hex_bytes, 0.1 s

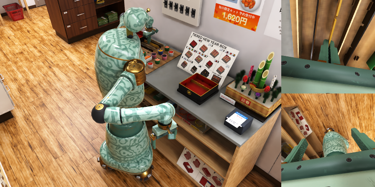R 83 953 750, 1 100 0, -87 1 -49, 110. L 41 1070 2013, 0 100 0, -73 0 -69, 2. Base. Camera 1112, -2 65 76, 100 4 0

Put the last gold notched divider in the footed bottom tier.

8008008008008008000008D585376E7F47FF7F3FFF800800800
